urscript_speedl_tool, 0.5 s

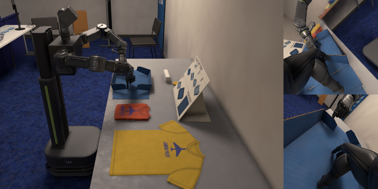R -92 798 1679, 1 100 1, 16 -1 99, 61, tips 13 -11 103, 13 88 104, 5 37 63, -8 34 56, -18 33 50. L -165 751 1891, 0 100 0, -10 0 99, 57, tips 13 11 103, 12 -81 105, 5 -37 63, -8 -33 56, -18 -32 50. Base. Camera 808, 0 46 89, 100 -1 0

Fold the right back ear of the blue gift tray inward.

speedl(in_tool([0.000, 0.000, 0.000, 0.00, 0.00, 0.00]), a=5) # right
rq_move(109) # right
set_thumb([0.000, -0.002, -0.002]) # right
set_index([0.000, 0.000, 0.000]) # right
set_middle([0.000, 0.000, 0.000]) # right
set_ring([0.000, 0.000, 0.000]) # right
set_little([0.000, 0.000, 0.000]) # right
speedl(in_tool([0.005, -0.008, 0.001, 0.00, 0.00, 0.00]), a=5) # left
rq_move(79) # left
set_thumb([0.000, 0.000, 0.000]) # left
set_index([0.003, 0.005, 0.001]) # left
set_middle([0.000, 0.000, 0.000]) # left
set_ring([0.000, 0.000, 0.000]) # left
set_little([0.000, 0.000, 0.000]) # left
set_base([0.000, 0.000, 0.000])
